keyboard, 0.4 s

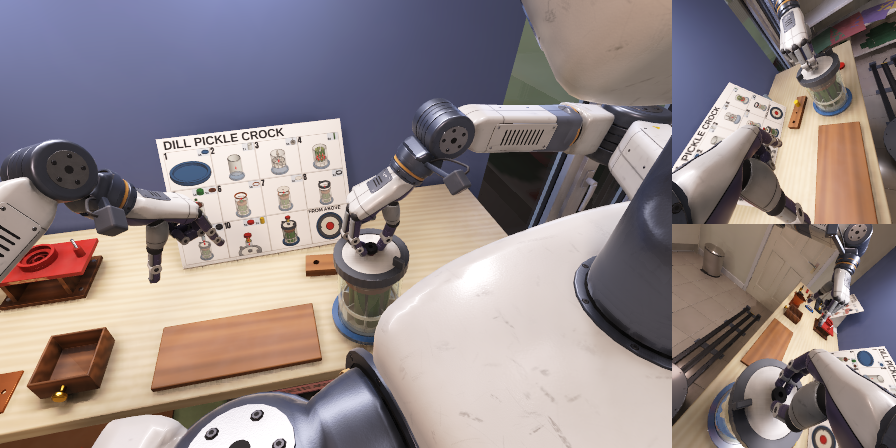R 50 426 464, 0 100 0, -98 0 -19, 15, tips 16 30 124, 23 62 125, 6 59 125, -10 43 56, -22 42 51. L -245 404 422, 0 100 0, -70 0 -72, 69, tips 15 12 123, 15 -101 125, 7 -43 74, -10 -40 66, -22 -39 59. Base. Camera 621, -1 63 78, 100 2 0

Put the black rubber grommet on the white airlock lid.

R> f1 w1 x15 thumb -2 0 0
